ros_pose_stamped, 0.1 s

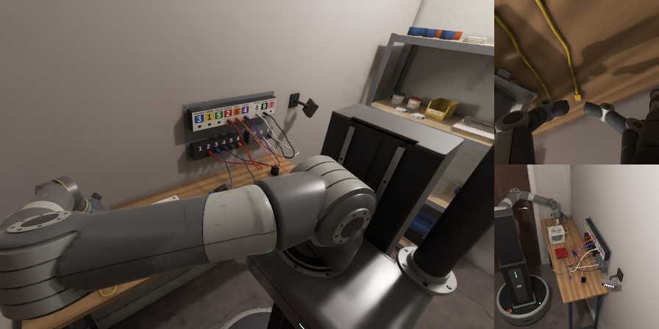R 361 -593 881, -27 -35 -90, 69 -72 8, 22, tips 0 -24 158, 30 124 157, 0 21 160, -30 123 159. Base. Camera 359 144 1562, -54 -64 -55, -79 61 7
pose: {position: {x: 0.3605, y: -0.5932, z: 0.8806}, orientation: {x: 0.905, y: 0.358, z: -0.195, w: 0.119}}
gripper: {position: 0.0224}
thumb: {thumb_x: 0.0000, thumb_y: -0.0242, thumb_z: 0.1579}
index: {index_x: 0.0303, index_y: 0.1244, index_z: 0.1571}
middle: {middle_x: 0.0000, middle_y: 0.0215, middle_z: 0.1597}
ring: {ring_x: -0.0303, ring_y: 0.1227, ring_z: 0.1589}
base: {forward: 0.0000, left: 0.0000, turn_left: 0.000}

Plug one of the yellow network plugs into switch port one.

pose: {position: {x: 0.3533, y: -0.5995, z: 0.8725}, orientation: {x: 0.908, y: 0.345, z: -0.202, w: 0.123}}
gripper: {position: 0.0221}
thumb: {thumb_x: 0.0000, thumb_y: -0.0247, thumb_z: 0.1580}
index: {index_x: 0.0303, index_y: 0.1244, index_z: 0.1570}
middle: {middle_x: 0.0000, middle_y: 0.0215, middle_z: 0.1596}
ring: {ring_x: -0.0303, ring_y: 0.1252, ring_z: 0.1571}
base: {forward: -0.0001, left: 0.0000, turn_left: 0.000}
